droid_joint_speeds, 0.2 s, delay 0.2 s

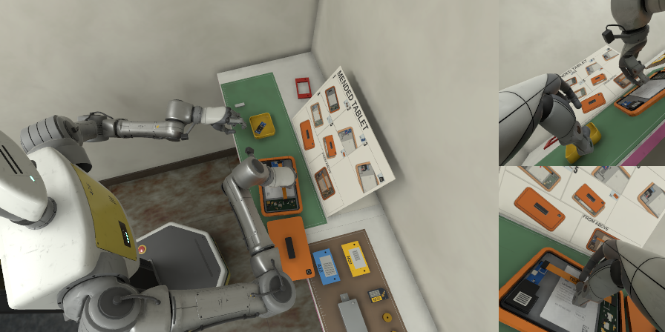R joints 51 27 -72 106 17 -96 107, 622 -27 28, 6 10 -99, 92 -39 2, 0, tips 18 41 122, 19 61 123, 7 48 70, -11 45 62. L joints -1 41 -24 125 22 -24 15, 573 207 87, 56 -37 -74, -63 40 -67, 23, tips 15 -24 122, 17 -78 124, 7 -47 80, -11 -43 71. Torso joints 741. Base. Camera 373 -367 1075, 15 39 -91, 88 -47 -6

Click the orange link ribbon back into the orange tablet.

[0.00, 0.00, 0.00, 0.01, 0.00, -0.01, 0.00, 1.00, 0.000, 0.000, 0.000, 0.000, 0.000, 0.000, 0.000, 0.000, 0.000, 0.000, 0.000, 0.000, 0.00, -0.01, 0.00, 0.00, -0.01, 0.00, 0.00, 0.78, 0.000, 0.000, 0.000, 0.000, 0.000, 0.000, 0.000, 0.000, 0.000, 0.000, 0.000, 0.000, 0.000, 0.000, 0.000, 0.00]
